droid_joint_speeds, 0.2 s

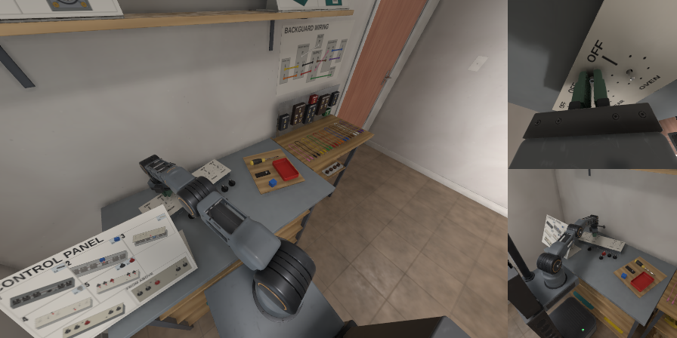R joints -18 75 32 0 72 51, 672 202 73, 0 1 -100, -55 -84 -1, 9. Torso joints 580. Base. Camera 8 122 750, 59 -39 -71, -54 -84 0

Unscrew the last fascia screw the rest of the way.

[0.00, 0.01, -0.02, 0.02, 0.02, -2.26, 1.00, 0.000, 0.000, 0.000, 0.00]
